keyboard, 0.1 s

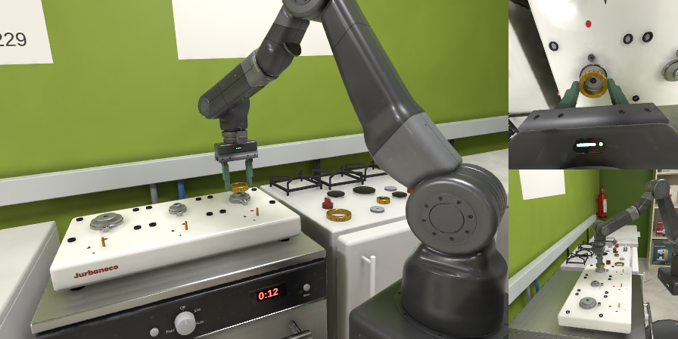R -60 248 900, 0 100 1, -93 0 -36, 53. Base. Camera 1215, -1 23 97, 100 7 0

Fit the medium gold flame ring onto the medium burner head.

> f4 w1 x10
